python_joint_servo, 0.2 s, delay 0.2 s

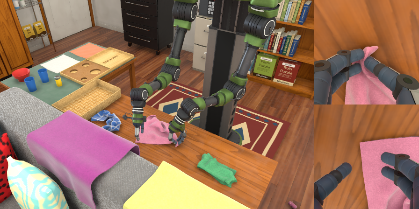R joints -4 22 81 16 -66 155, 659 -149 61, 0 0 -100, -89 -47 0, 42, tips 0 -30 146, 12 29 147, -12 29 147. L joints -19 10 92 10 -64 165, 564 37 30, -1 0 -100, 84 -54 -1, 0, tips 0 5 146, 12 -12 147, -12 -13 146. Torso joints 539. Base. Camera 1440 559 1065, -64 -47 -61, -58 81 -2
right.servo_j([-0.077, 0.378, 1.416, 0.280, -1.150, 2.703])
right.gripper.move(0.042)
right.move_thumb(0.000, -0.030, 0.146)
right.move_index(0.012, 0.029, 0.147)
right.move_middle(-0.012, 0.029, 0.147)
left.servo_j([-0.332, 0.182, 1.603, 0.170, -1.112, 2.882])
left.gripper.move(0.000)
left.move_thumb(0.000, 0.005, 0.146)
left.move_index(0.012, -0.012, 0.147)
left.move_middle(-0.012, -0.013, 0.146)
torso.move(0.539)
base.move(0.000, 0.000, 0.000)

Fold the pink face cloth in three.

right.servo_j([-0.073, 0.371, 1.375, 0.289, -1.105, 2.685])
right.move_thumb(0.000, -0.031, 0.146)
left.move_thumb(0.000, -0.007, 0.140)
left.move_index(0.012, -0.002, 0.143)
left.move_middle(-0.012, -0.005, 0.143)
